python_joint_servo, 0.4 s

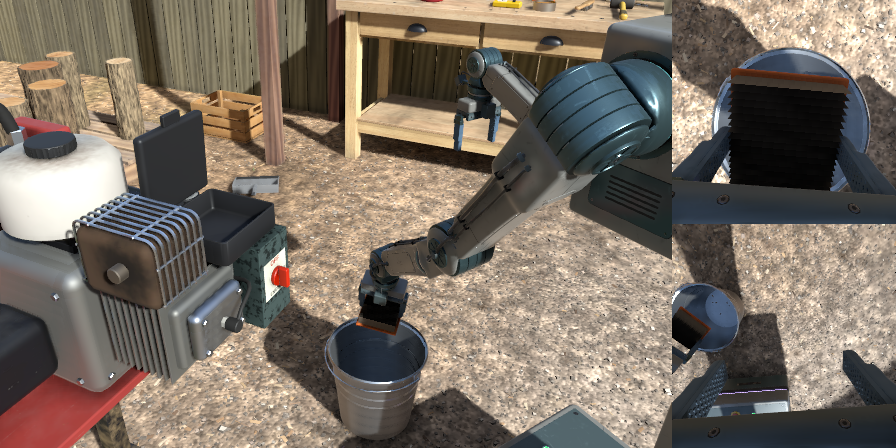R joints 47 0 67 0 -113 0, 725 -241 790, 0 0 -100, 0 -100 0, 110. L joints 35 -9 22 2 -38 -47, 666 87 408, 30 -17 -94, -74 -66 -12, 97. Torso joints 642. Camera -335 834 1381, 74 -45 -50, -52 -85 0
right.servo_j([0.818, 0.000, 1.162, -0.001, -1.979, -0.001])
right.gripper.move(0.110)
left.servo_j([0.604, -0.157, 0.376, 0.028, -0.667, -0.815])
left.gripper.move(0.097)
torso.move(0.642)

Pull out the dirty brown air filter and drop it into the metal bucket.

right.servo_j([0.825, -0.001, 1.168, -0.002, -1.991, 0.000])
left.servo_j([0.573, -0.159, 0.457, 0.022, -0.716, -0.813])
left.gripper.move(0.087)
torso.move(0.598)
